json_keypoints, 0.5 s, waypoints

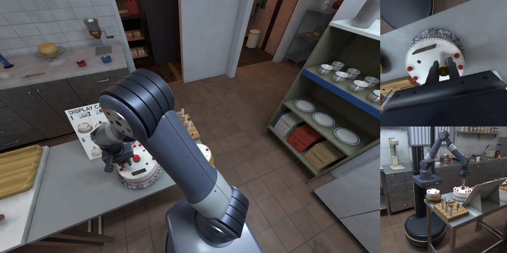R 409 286 148, 0 0 -100, 0 100 0, 22. Base. Camera 13 126 779, 60 -24 -76, -37 -93 0
{"arm": {"points": [408.5, 285.2, 268.3, 408.9, 264.6, 148.2, 408.8, 306.9, 148.4]}, "base": [0.0, 0.0, 0.000]}

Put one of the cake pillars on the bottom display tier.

{"arm": {"points": [408.4, 285.1, 267.6, 409.0, 257.4, 147.5, 408.8, 313.8, 147.8]}}
